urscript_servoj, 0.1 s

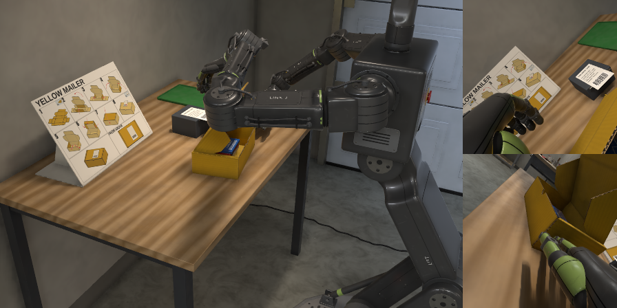R joints 77 48 -126 52 -3 59 61, 502 -327 802, 4 23 -97, 21 95 23, 30, tips 56 104 74, 27 143 97, 4 153 103, -18 145 98, -40 122 85. L joints 83 18 -74 100 47 -84 63, 534 -28 1074, 11 -4 -99, -96 26 -12, 62, tips 15 -8 124, 21 -85 125, 4 -85 125, -13 -86 122, -27 -88 109. Torso joints 458. Base. Camera -127 1270 1655, 37 -79 -48, -90 -43 1
servoj([1.3434, 0.8361, -2.2019, 0.9020, -0.0483, 1.0337, 1.0627]) # right
rq_move(176) # right
set_thumb([0.056, 0.104, 0.074]) # right
set_index([0.027, 0.143, 0.097]) # right
set_middle([0.004, 0.153, 0.103]) # right
set_ring([-0.018, 0.145, 0.098]) # right
set_little([-0.040, 0.122, 0.085]) # right
servoj([1.4525, 0.3177, -1.2964, 1.7483, 0.8132, -1.4660, 1.0944]) # left
rq_move(91) # left
set_thumb([0.015, -0.008, 0.124]) # left
set_index([0.021, -0.085, 0.125]) # left
set_middle([0.004, -0.085, 0.125]) # left
set_ring([-0.013, -0.086, 0.122]) # left
set_little([-0.027, -0.088, 0.109]) # left
set_torso([0.458])
set_base([0.000, 0.000, 0.0000])

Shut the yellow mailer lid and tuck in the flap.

servoj([1.3673, 0.8929, -2.1894, 1.0614, -0.0817, 0.9119, 1.1008]) # right
rq_move(175) # right
set_index([0.027, 0.144, 0.097]) # right
set_middle([0.005, 0.155, 0.101]) # right
set_ring([-0.017, 0.145, 0.098]) # right
servoj([1.4536, 0.3174, -1.2958, 1.7471, 0.8143, -1.4664, 1.0935]) # left
rq_move(90) # left
set_little([-0.028, -0.087, 0.109]) # left
